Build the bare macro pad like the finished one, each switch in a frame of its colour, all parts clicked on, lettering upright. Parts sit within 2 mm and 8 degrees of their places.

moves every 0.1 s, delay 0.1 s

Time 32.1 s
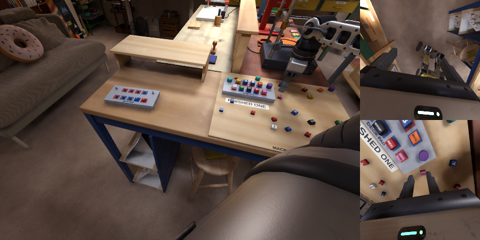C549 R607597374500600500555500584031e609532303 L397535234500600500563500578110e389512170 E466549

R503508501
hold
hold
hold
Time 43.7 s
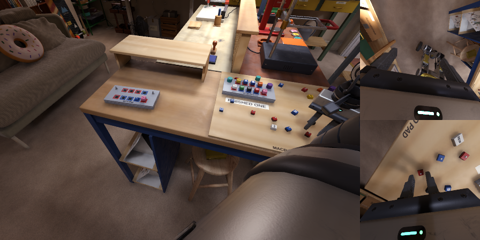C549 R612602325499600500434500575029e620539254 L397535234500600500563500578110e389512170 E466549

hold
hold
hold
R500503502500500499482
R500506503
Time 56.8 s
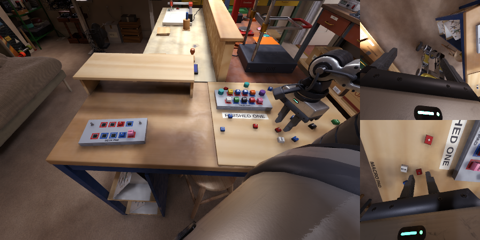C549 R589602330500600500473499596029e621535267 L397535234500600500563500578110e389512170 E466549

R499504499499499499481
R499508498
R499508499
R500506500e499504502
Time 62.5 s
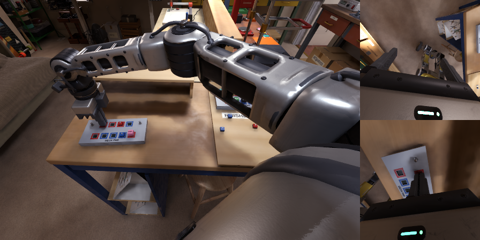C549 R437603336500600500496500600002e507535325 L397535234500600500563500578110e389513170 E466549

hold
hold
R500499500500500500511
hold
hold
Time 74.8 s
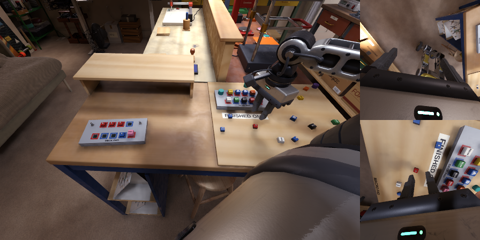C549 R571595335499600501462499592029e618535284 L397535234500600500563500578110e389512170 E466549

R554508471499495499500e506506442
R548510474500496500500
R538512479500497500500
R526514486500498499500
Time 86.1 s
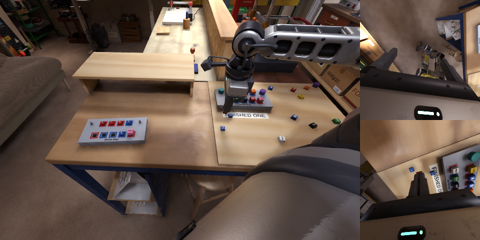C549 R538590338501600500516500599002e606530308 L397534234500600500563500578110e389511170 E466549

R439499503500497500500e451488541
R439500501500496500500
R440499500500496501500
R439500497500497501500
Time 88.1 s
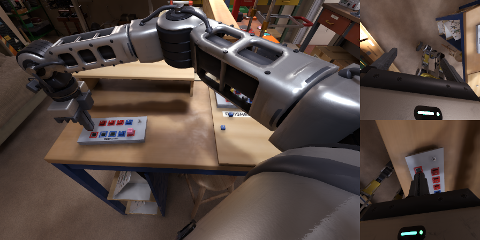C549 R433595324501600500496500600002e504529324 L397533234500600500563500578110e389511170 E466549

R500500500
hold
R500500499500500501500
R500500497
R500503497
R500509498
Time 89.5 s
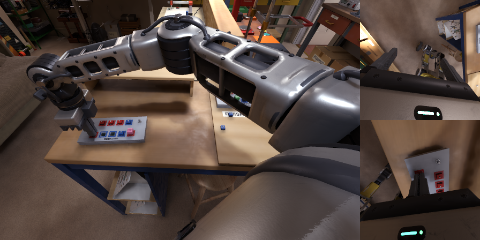C549 R433601324500600500496500600002e504533324 L397533234500600500563500578110e389511170 E466549

R500517500
hold
R500513500
R500507500
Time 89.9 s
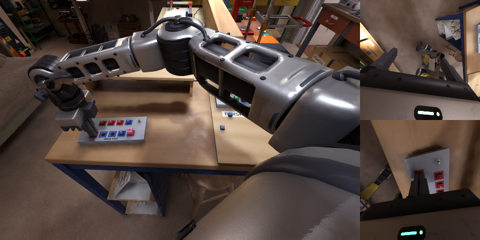C548 R433602324499600500496500600002e504533324 L397533234500600500563500578110e389511171 E466549

R500503500
R500500500
R500499500
hold
hold
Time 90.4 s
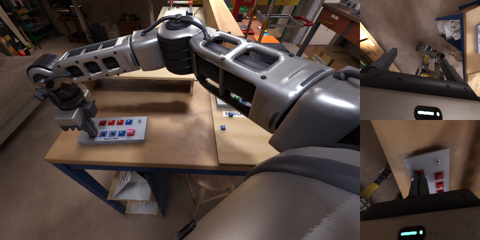C549 R433601323500600500496500600002e504533323 L397533234500600500563500578110e389511170 E466549

R500499500500501500511
hold
hold
hold
R500494500
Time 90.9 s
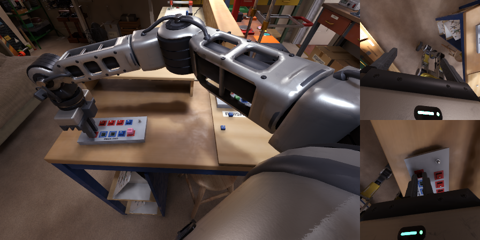C549 R433601323500600500497500600013e504533324 L397533234500600500563500578110e389511170 E466549

R500484500
R508480502500500501516
R523484504
R540490508
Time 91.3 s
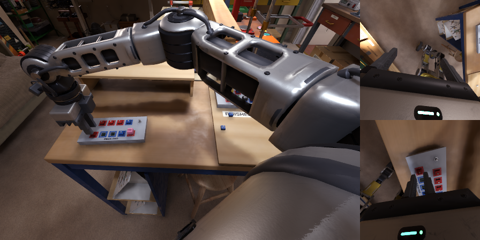C549 R435596324499600500497500600029e506529325 L397533234500600500563500578110e389511170 E466549

R553494511
R560497513
R563498513500501499500
R563500512e560493510
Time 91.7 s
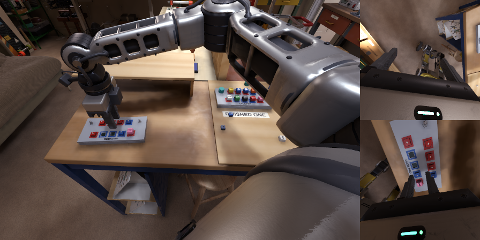C549 R456592328499600500497500600029e527526334 L397533234500600500563500578110e389511170 E466549

R563500512
R563500513499501499500
R563502513
R563501513
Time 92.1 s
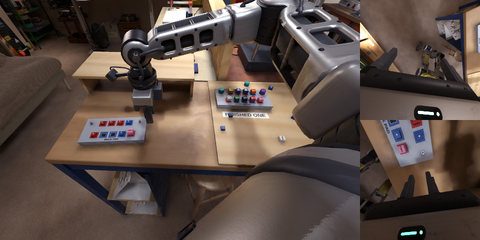C549 R483593333499600500499500600029e554525336 L397533234500600500563500578110e389511170 E466549

R563500513500501500500
R563501512
R562502512
R562503513
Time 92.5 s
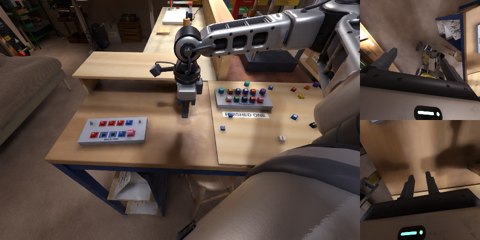C549 R510593338499600500500500600029e582527328 L397533234500600500563500578110e389511170 E466549

R562505513500501499500
R559508512
R554511511
R543513508
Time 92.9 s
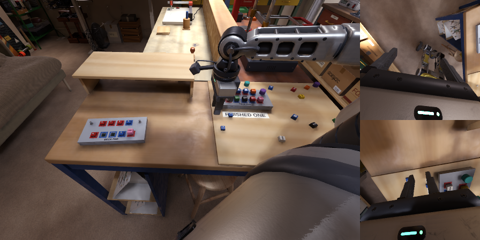C549 R537595343499600500500500600029e602530313 L397533234500600500563500578110e389511170 E466549

R528514505
R515512503500501499500
R506506502
R501501501
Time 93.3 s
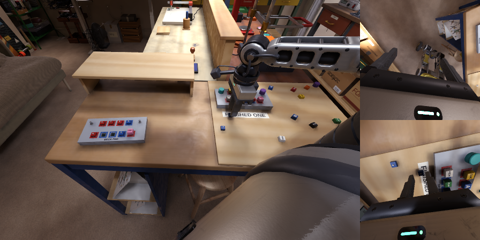C549 R550601346499600500501500600029e608531305 L397533234500600500563500578110e389511170 E466549

hold
hold
R499503500500499500481
R499506501
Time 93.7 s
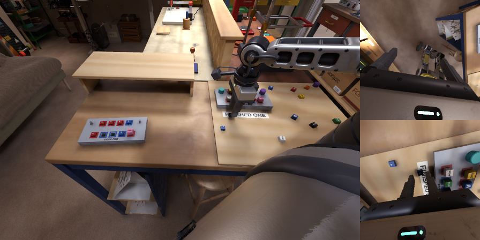C549 R550601346500600500501500600029e608531305 L397533234500600500563500578110e389511170 E466549

R500507501
R500506501
R500504500
R500502500500500500490
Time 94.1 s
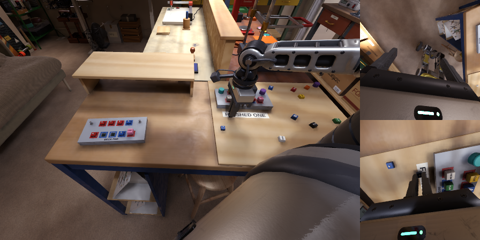C549 R550604346500600500500500600010e608531306 L397533234500600500563500578110e389511170 E466549

hold
R500498500
R500491500
R498482499
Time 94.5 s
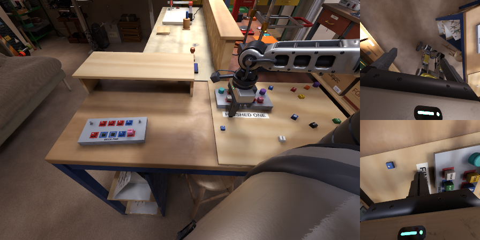C549 R550603346500600500500500600002e607531306 L397533234500600500563500578110e389511170 E466549

R489477497
R477478495500499500500
R461481492
R449484489e471491532 Le500500499
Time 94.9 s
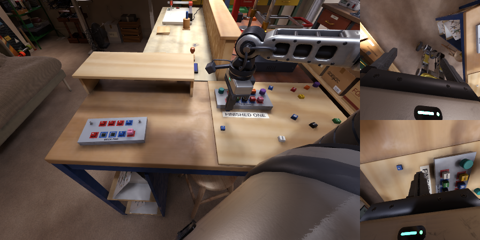C549 R543594345500600500500500600002e606531307 L397533234500600500563500578110e389511170 E466549

R442489488e462488537
R441492488500499500500e457488536
R441497487e453491533
R441498488e450491529
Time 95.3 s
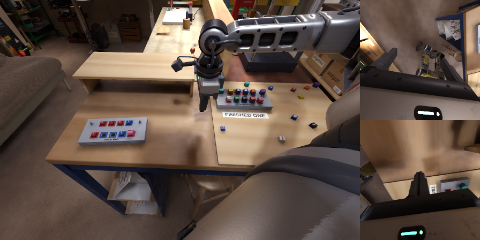C549 R519590340500600500499500600002e591527322 L397534234500600500563500578110e389511170 E466549

R441499488
R440499488
R440500487500499501500
R441500487
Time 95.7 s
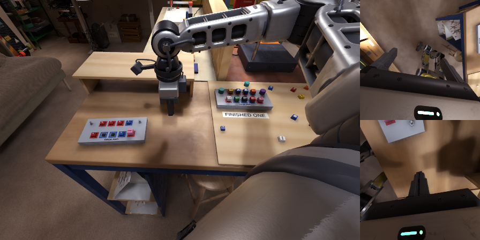C549 R493589335500600500499500600002e567524334 L397534234500600500563500578110e389511170 E466549

R441500487
R441502487500499500500
R441503487e440499494
R442504488501499501500e442500489
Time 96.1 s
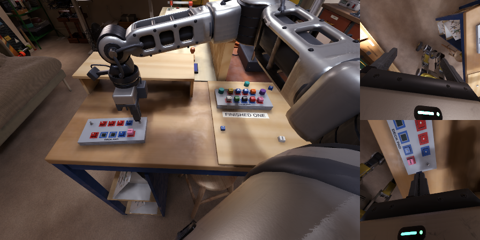C549 R467590329501600499497501600002e541524336 L397534234500600500563500578110e389511170 E466549

R446505489501499501500e447505486
R453507490
R466509493
R478510496
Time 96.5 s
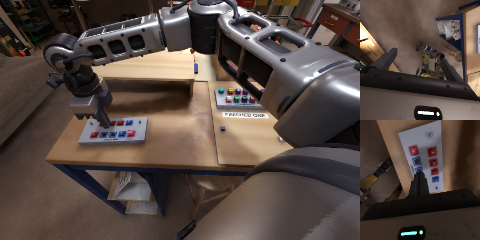C549 R445592324500600500496500600002e518526331 L397534234500600500563500578110e389511170 E466549

R490507499
hold
hold
hold
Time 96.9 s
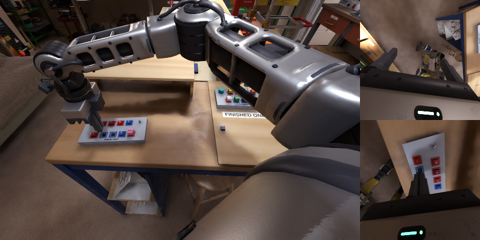C549 R441595324500600500496500600002e512528328 L397534234500600500563500578110e389511170 E466549

hold
hold
R500501500500503500500
R500503500500506500500
R500508500500505500500
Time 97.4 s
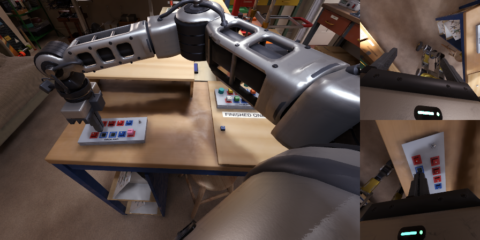C549 R441595324500600500499500600002e512528328 L397534234500600500563500578110e389511170 E466549

R500511500
R500511500
R500509500
R500508500
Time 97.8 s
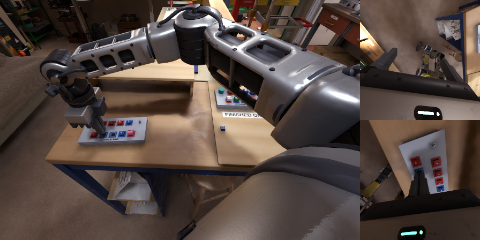C549 R441599324500600500502500600002e512530328 L397534234500600500563500578110e389511170 E466549

R500507500
R500509500
R500511500
R500514500
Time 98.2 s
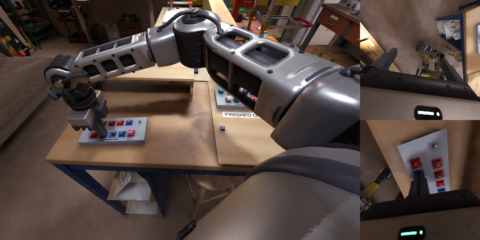C549 R441602324499600500503500600002e511532328 L397534234500600500563500578110e389511170 E466549

R500517500
R501517500499500499500
R500515500
R500510500
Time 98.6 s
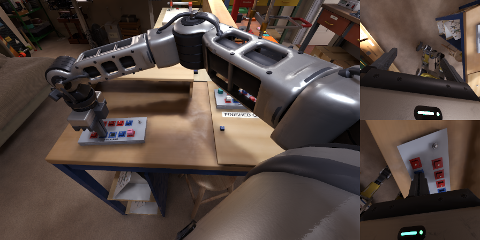C548 R440602324499600500503500600002e511532328 L397534234500600500563500578110e389512170 E466549

R500504500
R500501500
R500499500
hold
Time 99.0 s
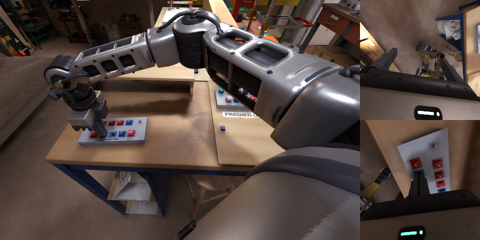C549 R441602324500600500503500600002e511532328 L397534234500600500563500578110e389511170 E466549

hold
R500499500500500500511
hold
hold
hold
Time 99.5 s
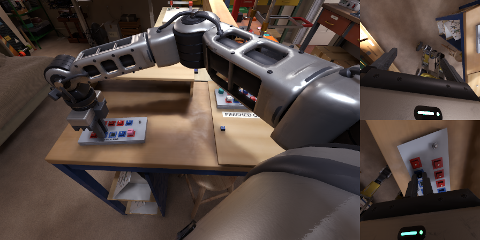C549 R441602324500600500503500600013e511532328 L397534234500600500563500578110e389511170 E466549

R500494500
R500483500
R508479501500500500516
R522484502
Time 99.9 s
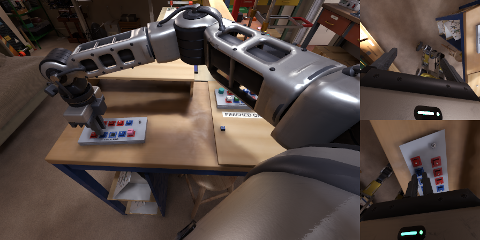C549 R441597324500600500503500600013e512530328 L397534234500600500563500578110e389511170 E466549

R538491504
R551495505500501500500
R558496505
R561498505
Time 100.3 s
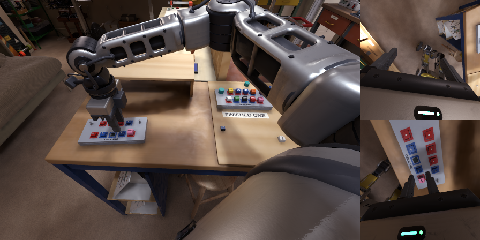C549 R459593325499600500503500600029e527526334 L397534234500600500563500578110e389511170 E466549

R561499505500501499500
R561500505e559496500
R561500505499501499500e561498495
R561500505499501500500e563500489
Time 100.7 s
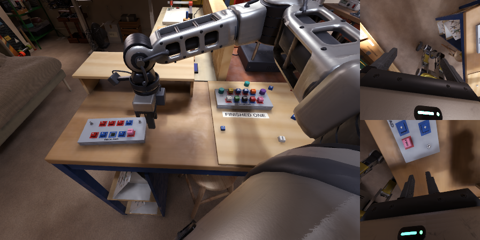C549 R485592327500600500504500600029e552524336 L397534234500600500563500578110e389511170 E466549

R561501505
R560502505500501499500
R560503505
R560506505500501499500
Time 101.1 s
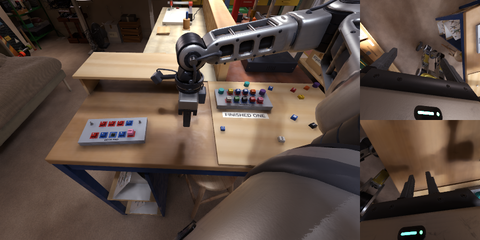C549 R511593329499600500506500600029e580526329 L397534234500600500563500578110e389512170 E466549

R557508505
R552511504500501499500
R541513503
R527514502500501500500
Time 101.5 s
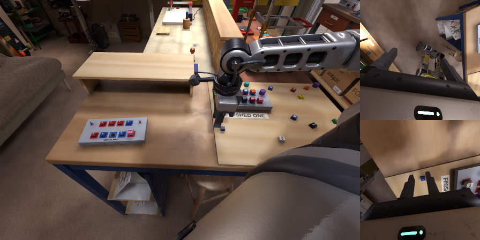C549 R535597331500600500507500600029e602530313 L397534234500600500563500578110e389512170 E466549

R514511502
R505505501
R501501500
hold
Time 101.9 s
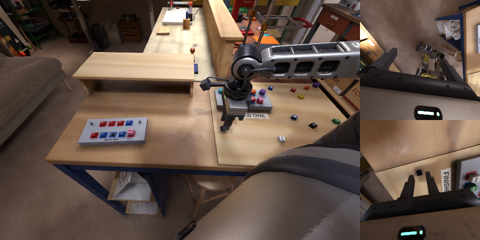C549 R540601331500600500508500600029e607531306 L397534234500600500563500578110e389512170 E466549

hold
R500504500500500499481
R501508499
R501509499
R500507500
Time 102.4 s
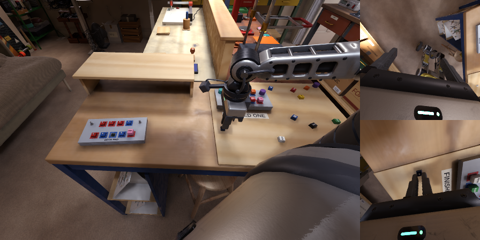C549 R541602331501600500508500600010e607531307 L397534234500600500563500578110e389512170 E466549

R500504500
R500502500500500500490
hold
R500499500
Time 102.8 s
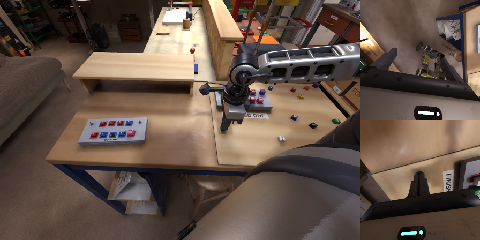C549 R541604331500600500508500600002e606531307 L397534234500600500563500578110e389511170 E466549

R500491500
R498482500
R488477499
R474477498500499500500
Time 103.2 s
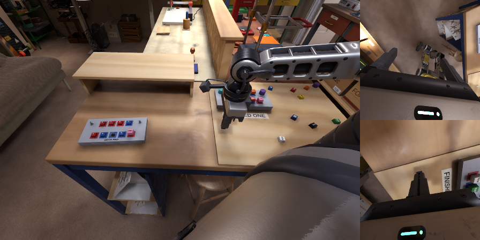C549 R540601331500600500508500600002e607531307 L397534234500600500563500578110e389512170 E466549

R456480497500498500500
R443484496499498500500e452487543
R436489495499498500500e442484544
R435493495500498500500
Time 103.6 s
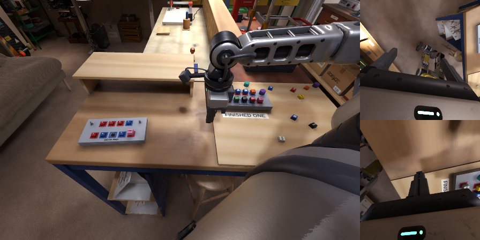C549 R523592330501600500506500600002e594528320 L397534234500600500563500578110e389511170 E466549

R435497494500497501500
R435499494500497501500
R435500495500498501500
R435502495500498501500e435498509
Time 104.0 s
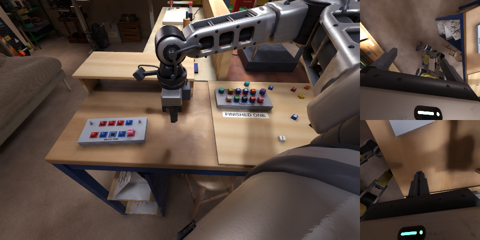C549 R495589328501600499502501600002e566523334 L397533234500600500563500578110e389511170 E466549

R434503495501497501500e433498502
R436504495501497500500
R441507495500498500500
R448508496500498501500
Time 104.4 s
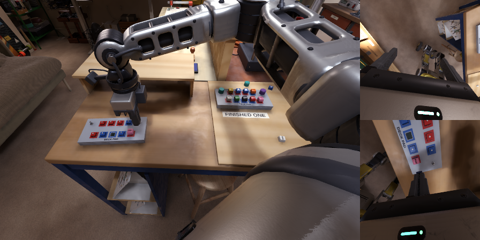C549 R467590326501600500499500600002e537523336 L397533234500600500563500578110e389511170 E466549

R462510498
R476510499500498501500
R488507501
hold
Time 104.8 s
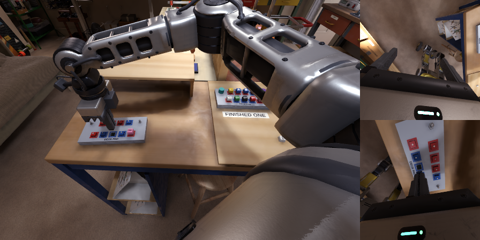C549 R450594324501600499496501600002e520527332 L397533234500600500563500578110e389511170 E466549

hold
R501500500
R501501500
R501506500501500500500
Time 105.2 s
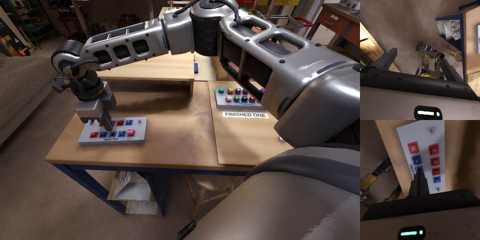C549 R448595324500600499496501600002e519527331 L397533234500600500563500578110e389511170 E466549

R501512499501499500500
R501512499
R501509500
R500508500
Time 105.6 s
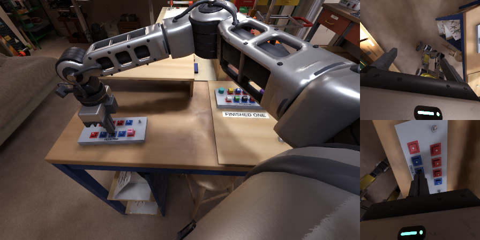C549 R449599324500600500495500600002e519529331 L397533234500600500563500578110e389511170 E466549

R500508500
R500509500
R500511500
R501514500500500500500
